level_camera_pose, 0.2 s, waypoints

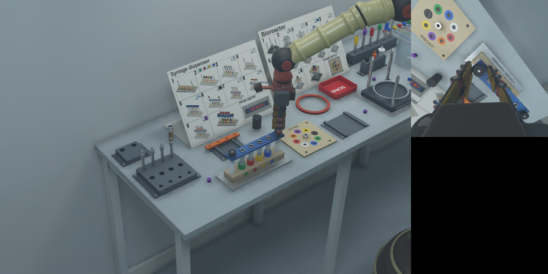R 252 1320 1844, 0 100 1, -6 1 -100, 36. Base. Camera 1460, 0 59 81, 100 1 0
R563830711500600501494501400036 B500500500

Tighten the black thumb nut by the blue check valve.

R563830711500600501493501400000
